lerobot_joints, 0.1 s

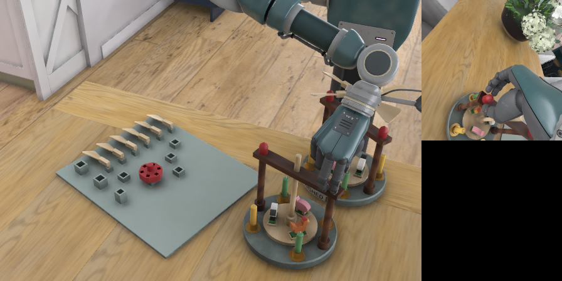R joints 109 12 -108 97 -111 83 -80, 564 63 202, 1 -6 -100, 97 -24 2, 23, tips 15 27 124, 24 65 125, 6 66 125, -10 42 58, -22 41 52. Torso joints 639. Base. Camera 1322 143 869, -72 -32 -62, -40 92 0
{"j1.pos": 108.6, "j2.pos": 11.6, "j3.pos": -108.0, "j4.pos": 96.8, "j5.pos": -111.4, "j6.pos": 83.0, "j7.pos": -79.6, "grip.pos": 24, "thumb_x.pos": 14.7, "thumb_y.pos": 27.1, "thumb_z.pos": 124.3, "index_x.pos": 23.5, "index_y.pos": 64.8, "index_z.pos": 124.9, "middle_x.pos": 6.3, "middle_y.pos": 65.5, "middle_z.pos": 125.1, "ring_x.pos": -10.4, "ring_y.pos": 41.5, "ring_z.pos": 57.8, "little_x.pos": -22.2, "little_y.pos": 41.0, "little_z.pos": 52.2, "t1.pos": 638.6, "forward.pos": 0.0, "left.pos": 0.0, "turn_left.pos": 0.0}

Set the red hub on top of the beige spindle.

{"j1.pos": 108.7, "j2.pos": 11.7, "j3.pos": -107.9, "j4.pos": 96.7, "j5.pos": -111.3, "j6.pos": 83.0, "j7.pos": -79.8, "grip.pos": 26, "thumb_x.pos": 14.7, "thumb_y.pos": 27.0, "thumb_z.pos": 124.3, "index_x.pos": 23.6, "index_y.pos": 66.0, "index_z.pos": 124.9, "middle_x.pos": 6.3, "middle_y.pos": 66.5, "middle_z.pos": 125.1, "ring_x.pos": -10.4, "ring_y.pos": 40.5, "ring_z.pos": 63.8, "little_x.pos": -21.2, "little_y.pos": 38.9, "little_z.pos": 57.3, "t1.pos": 638.6, "forward.pos": -0.1, "left.pos": -0.1, "turn_left.pos": 0.0}
